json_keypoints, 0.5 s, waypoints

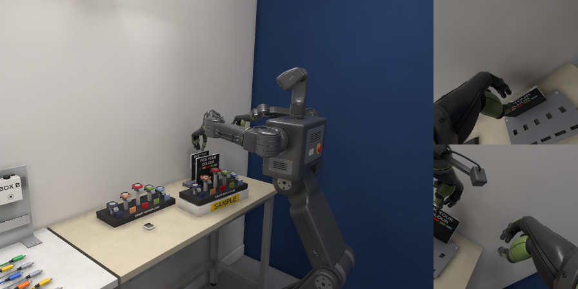R 538 -312 287, 38 0 -93, 93 0 38, 16, tips 15 31 125, 24 62 125, 6 62 125, -10 40 66, -22 39 59. L 641 -99 200, -2 0 -100, -100 3 2, 17, tips 15 -31 125, 24 -63 125, 6 -63 125, -10 -40 66, -21 -39 60. Base. Camera -523 1310 657, 58 -78 -23, -80 -60 3
{"right": {"points": [493.0, -311.9, 397.7, 521.8, -312.0, 279.8, 554.9, -312.0, 293.3], "thumb": [15.2, 31.3, 124.6], "index": [23.5, 62.0, 125.2], "middle": [6.5, 62.2, 125.4], "ring": [-9.9, 39.9, 66.0], "little": [-21.6, 38.9, 59.5]}, "left": {"points": [642.4, -98.9, 319.5, 622.0, -98.1, 199.8, 659.1, -99.1, 199.2], "thumb": [14.9, -30.9, 124.6], "index": [24.0, -63.0, 125.4], "middle": [6.2, -63.0, 125.4], "ring": [-9.6, -40.2, 66.3], "little": [-21.3, -39.0, 59.7]}, "base": [0.0, 0.0, 0.000]}

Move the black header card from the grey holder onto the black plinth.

{"right": {"points": [494.0, -311.7, 397.9, 521.7, -311.7, 279.8, 555.2, -311.7, 293.2], "thumb": [15.3, 31.2, 124.6], "index": [24.5, 62.3, 125.3], "middle": [6.5, 62.3, 125.5], "ring": [-9.9, 39.9, 65.9], "little": [-21.4, 38.8, 59.5]}, "left": {"points": [641.6, -95.9, 319.0, 621.3, -95.1, 199.3, 658.1, -96.1, 198.8], "thumb": [15.0, -30.6, 124.6], "index": [23.5, -63.1, 125.9], "middle": [6.5, -63.3, 125.7], "ring": [-9.7, -40.2, 65.8], "little": [-21.0, -38.7, 60.2]}, "base": [0.0, -0.7, 0.000]}
